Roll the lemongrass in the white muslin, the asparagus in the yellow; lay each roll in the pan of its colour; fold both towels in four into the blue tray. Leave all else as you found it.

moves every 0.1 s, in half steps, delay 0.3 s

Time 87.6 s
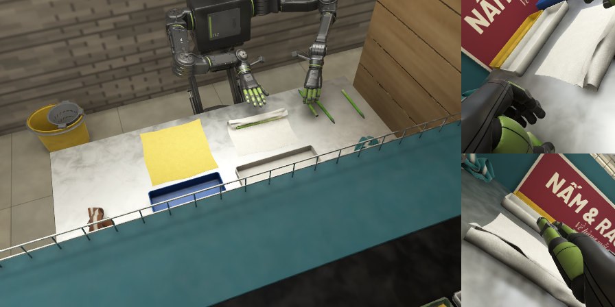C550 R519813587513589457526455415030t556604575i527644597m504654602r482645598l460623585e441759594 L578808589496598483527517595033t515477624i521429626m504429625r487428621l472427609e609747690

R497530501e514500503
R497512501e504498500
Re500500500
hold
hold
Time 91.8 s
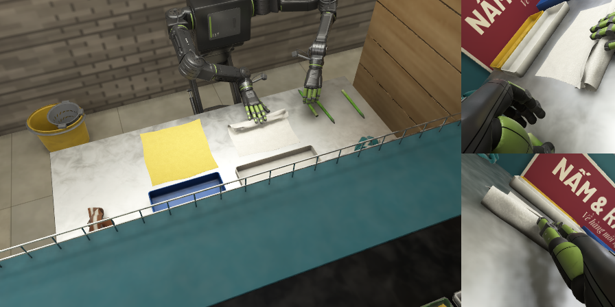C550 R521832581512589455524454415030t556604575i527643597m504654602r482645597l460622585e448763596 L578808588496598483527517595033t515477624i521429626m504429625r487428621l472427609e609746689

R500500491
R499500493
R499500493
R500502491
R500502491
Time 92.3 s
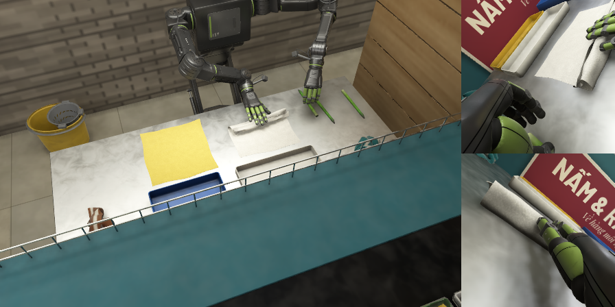C550 R522832578512588455524453415030t556604574i527644596m504654602r482645597l460623585e448763596 L578808588496598483527517595033t515477624i521429626m504429625r487428621l472427609e609746689

R499500493i500498502
Ri501498503
Rt499500500
Ri500497503
R497502501
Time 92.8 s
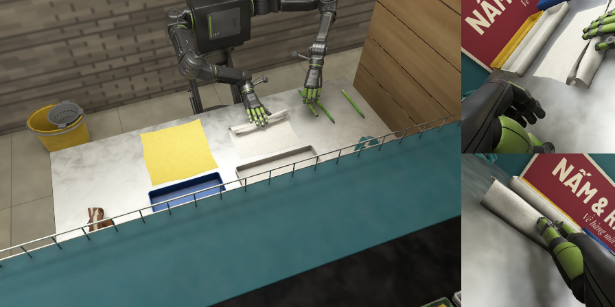C550 R522832576513588455524453415030t556604574i527644596m504654602r482645597l460623585e448763595 L578808588496598483527517595033t515477624i521429626m504429625r487428621l472427609e609746689

Ri500497503
Rt498501500
hold
Ri500498503
Rt500500501
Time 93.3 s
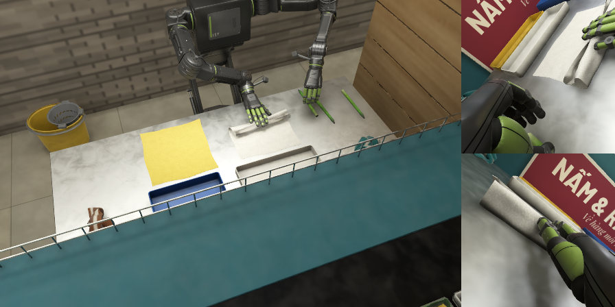C550 R522832576513588455524453415030t555604574i527643597m504654602r482645597l460623585e448763595 L578808588496598483527517595033t515477624i521429626m504429625r487428621l472427609e609746689

hold
hold
Rt498501500
Rt496501500i500497504
R498502499504498500500t497501500
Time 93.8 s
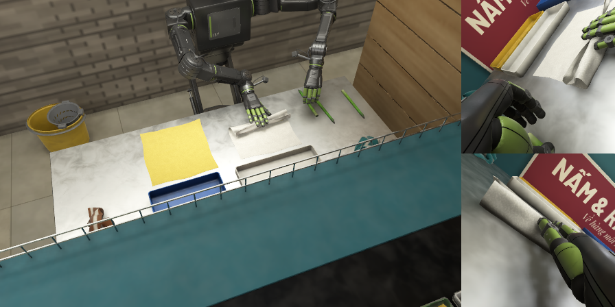C550 R522832576513588455524453415030t555604575i527644596m504654602r482645597l460623585e448763595 L578808588496598483527517595033t515477624i521429626m504429625r487428621l472427609e609746689

R500502496506496497500t502499500i500498502
R499502493506496497500t504499500i500496504
R499504493506496497500i500496504
R499504493506496497500t501500500
R499504493506496497500t501500500i499496503
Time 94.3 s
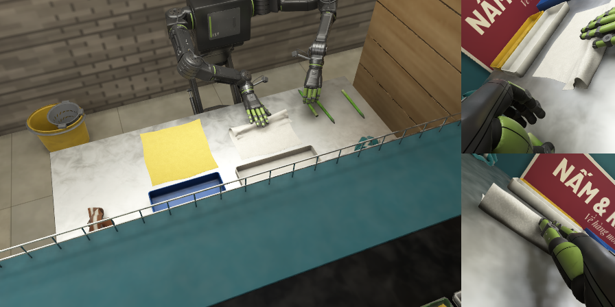C550 R523831575515589456525454415030t554604575i527645596m504654602r482645597l460623585e447762595 L578808589496598483527517595033t515477624i521429626m504429625r487428621l472427609e609746689

R499506493i499498501
R499506493t501500500i499498501
R499504493t499500500i500498500
R499504493t499500500i500499499
R498502490i500501496
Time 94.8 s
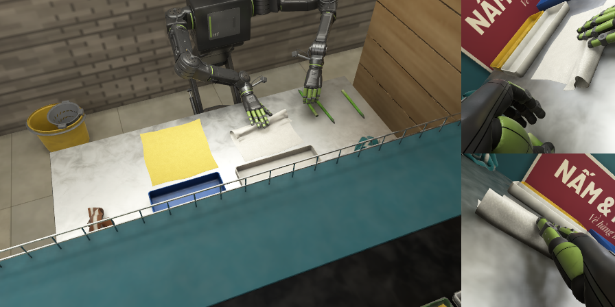C550 R524830573520589458525454415029t557604574i527642599m504654602r482645597l460623585e444762594 L578808588496598483527517595033t515477624i521429626m504429625r487428621l472427609e609746689

R500498491
R499498493t497501500i500503498
R501500494t499500500
R500500491t501500500
R502500492
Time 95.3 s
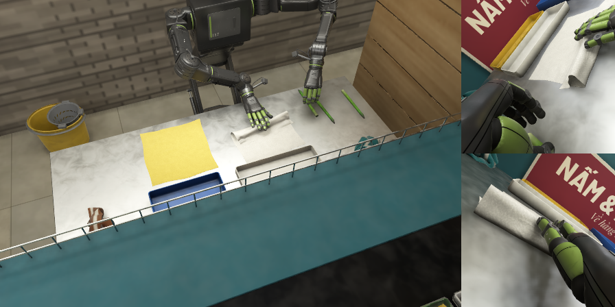C550 R524831570519589459526456414029t556604574i527642596m504654602r482645597l460623585e444761594 L578808588496598483527517595033t515477624i521429626m504429625r487428621l472427609e609746689

R502500492t499500500
R501500494t499500500r500499501
hold
Rt501500500i500499501
R497498501
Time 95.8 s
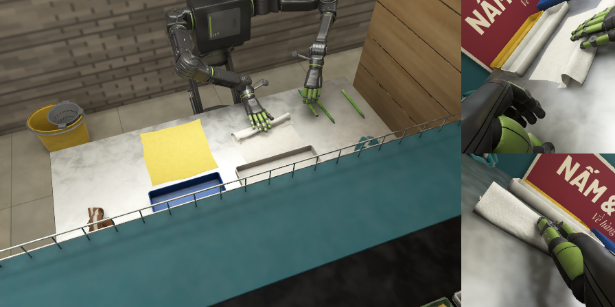C550 R525831568519590460526456414030t555604574i527644596m504654602r482645597l460623585e444761594 L578808588496598483527517595033t515477624i521429626m504429625r487428621l472427609e609746689

hold
Re506494501
hold
Rt501500500r500501500
hold
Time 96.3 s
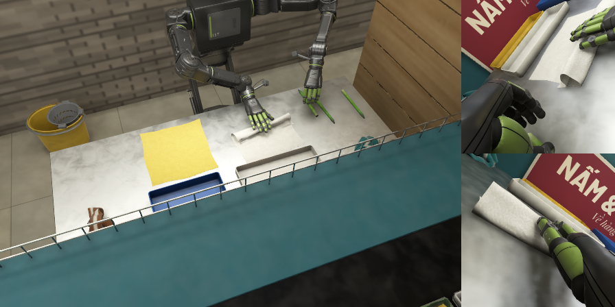C550 R525831568519590460526456414030t556604574i527643597m504654602r482644598l460623585e444761594 L578808588496598483527517595033t515477624i521429626m504429625r487428621l472427609e609746690

Rt501499500
Rt499500500r500498501
Rt498501500
R497502501
R497504501t498501500
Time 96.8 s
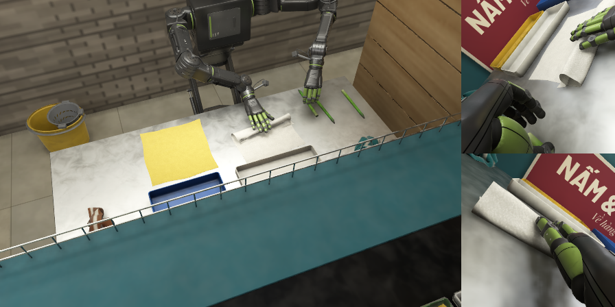C550 R525831568519589460526456414031t558603574i527643597m504654602r482646596l460623585e445761595 L578808588496598483527517595033t515477624i521429626m504429625r487428621l472427609e609746689

R499506502r500501500
R499506502t501499500
R496506503
Rt501500500r500499501
R497502501i500499502
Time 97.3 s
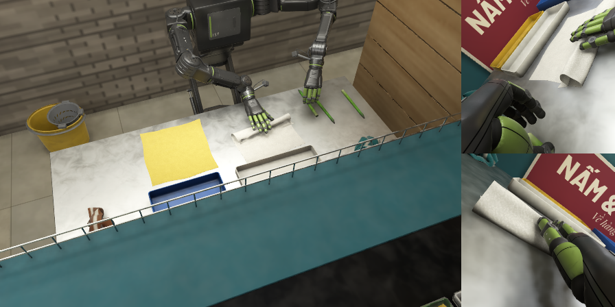C550 R525832568519589459526456414030t555604574i527644596m504654602r482646597l460623585e445761595 L578808588496598483527517595033t515477624i521429626m504429625r487428621l472427609e609746689

R499504502t499500500r500498502
hold
hold
R497498501
Rr500501499
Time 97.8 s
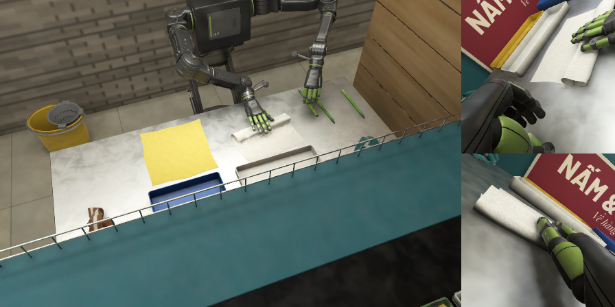C550 R525833568519589459526456414030t555604574i527644597m504654602r482645598l460623585e445762595 L578808588496598483527517595033t515477624i521429626m504429625r487428621l472427609e609746689

Ri500500499
R498500499l500499501
R499504497
R500506496500498500500
R500506496
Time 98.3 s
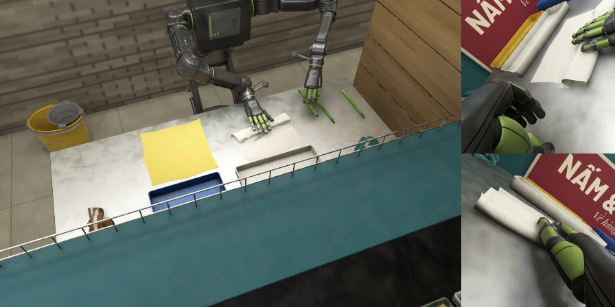C550 R525834567519590460526456414030t555604574i527643597m504654602r482645597l460623585e445762595 L578808588496598483527517595033t515477624i521429626m504429625r487428621l472427609e609746689

R499504493
R499504493502498501500r500499501l500498503
R499506493t500500501
R499506493
R498506495502500501500l501497503
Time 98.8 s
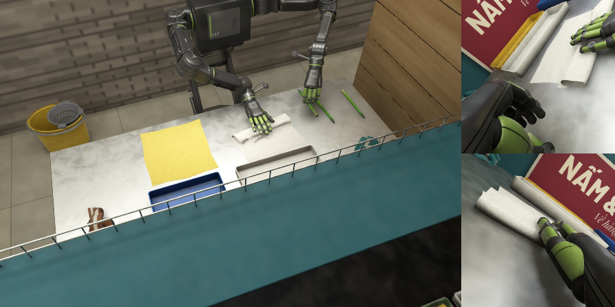C550 R526834566519589459527455415030t555604574i527643597m504654602r482646597l460624584e446762595 L578808589496598483527517595033t515477624i521429626m504429625r487428621l472427609e609746689

R498506495
R497506492502498501500l500497503
R497508492r500499502
R498508495504498502500l500497504
R498506495r500498502
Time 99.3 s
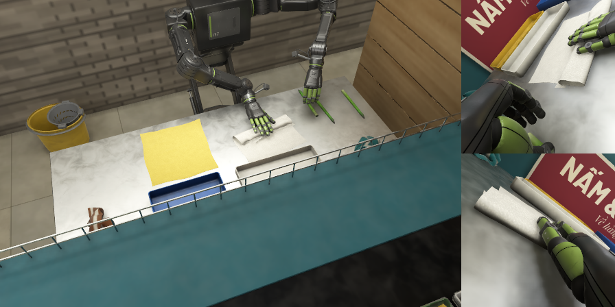C550 R527834564519589458528454416029t556604574i527643597m504654602r482645597l460624584e446762595 L578808589496598483527517595033t515477624i521429626m504429625r487428621l472427609e609746689

R497506494504500502500t499499502r500499501
R497508492504500502500r500498502l501497503
R499508493r500498502
R498508495504498502500r500497502l501497503
R498508495
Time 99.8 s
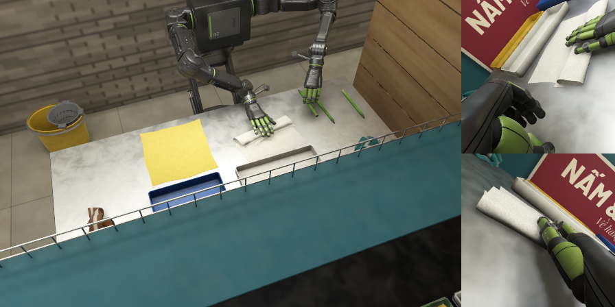C550 R527834563518589458530454416029t556604574i527643597m504654602r482646597l460623585e447761595 L578808589496598483527517595033t515477624i521429626m504429625r487428621l472427609e609746689

R497508492t498499503
Rr500499501l500497503
Rt497499503r499500500
Rr499501500
R496508500
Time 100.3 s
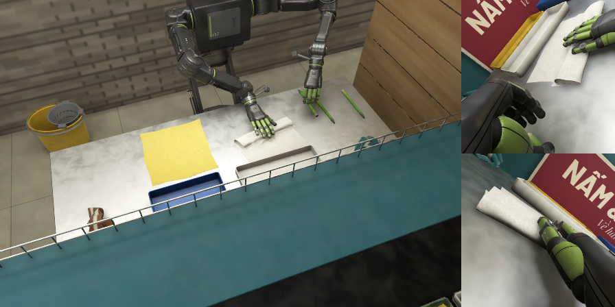C550 R527834561518589457531454417029t555604574i527643597m504654602r483643598l460622585e447761595 L578808589496598483527517595033t515477624i521429626m504429625r487428621l472427609e609746689

Rt498500503r500501500l500498502e506494501
R495508502
R495506506t497500502r501500500
R494506508504502502500t499498503
R493504510504504502500t500498502
R492504511504504502500
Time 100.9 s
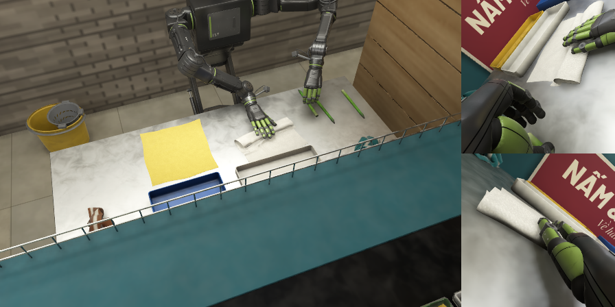C550 R528834561519589458531454417029t554605574i527643597m504654602r482645597l460622585e448760595 L578808589496598483527517595033t515477624i521429626m504429625r487428621l472427609e609746689

R494506512l500499502
R494504512502502501500t502498502
R494504512502504501500t501499502
R494504511
R494504511502504501500t499499502
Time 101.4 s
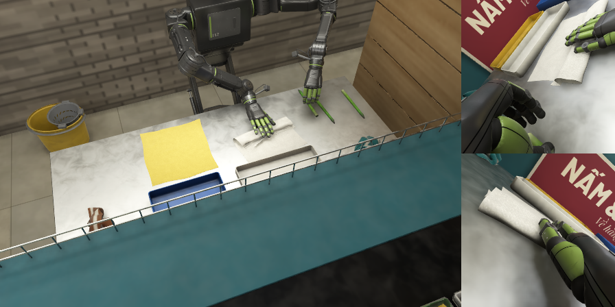C550 R527834563517589458529454416029t553604574i527643597m504654602r483645598l460623585e448759595 L578808588496598483527517595033t515477624i521429626m504429625r487428621l472427609e609746689

R494504512t498499502
R494504512502502501500l500498502
R494504511502502501500t499500501
R494504511502504501500
R494504512
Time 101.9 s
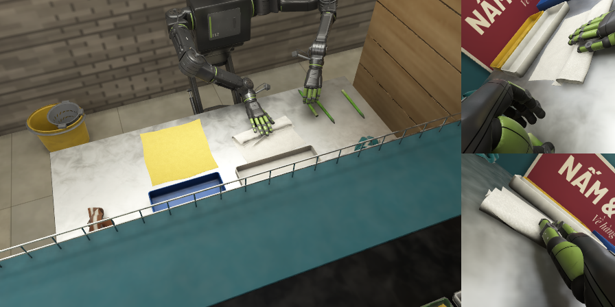C550 R526834565516589457527454415029t552604575i527643597m504654602r483645598l460623585e449760595 L578808588496598483527517595033t515477624i521429626m504429625r487428621l472427609e609746689

R494504512504504502500
R494504511l501497503
R494504511503504499500
R494504511l501497503
R496504512502502501500t500499500r499500500
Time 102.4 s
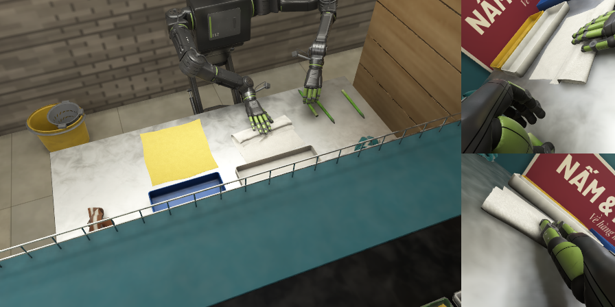C550 R525834567514589457525455415029t551605575i527643597m504654602r483645598l460624584e450760596 L578808588496598483527517595033t515477624i521429626m504429625r487428621l472427609e609746690

R496504512502504501500l500498502
R496504512t500500499
R494502512t498501500r500499501
R494502512503504499500t499501500i500500501
R494504511t502500500
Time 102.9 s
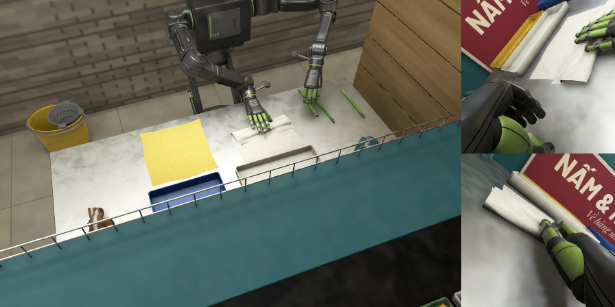C550 R524834569513589456523454414029t551604575i527643596m504654602r482646597l461623585e451760596 L578808588496598483527517595033t515477624i521429626m504429625r487428621l472427609e609746689

R494504511503504499500t503500500l499498503
R494504511t504499500r500498502
R494504512503504499500t503499500i500498502
R494504512l500497504
R494504512503504499500i500497503r500498503
